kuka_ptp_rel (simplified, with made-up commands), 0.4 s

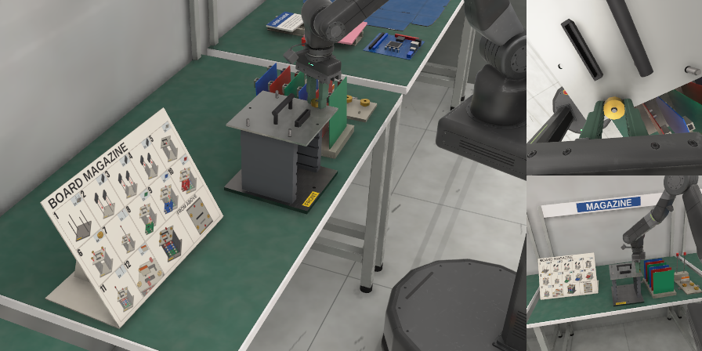R joints -57 38 88 0 54 156, 378 374 1014, 0 0 -100, 99 -15 0, 27. Torso joints 537. Base. Camera -606 1737 1906, 54 -63 -55, -76 -65 0

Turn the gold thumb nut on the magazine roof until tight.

PTP_REL {A1 0.07, A2 -0.02, A3 0.11, A4 0.09, A5 -0.03, A6 -36.16}
GRIP(42.2)
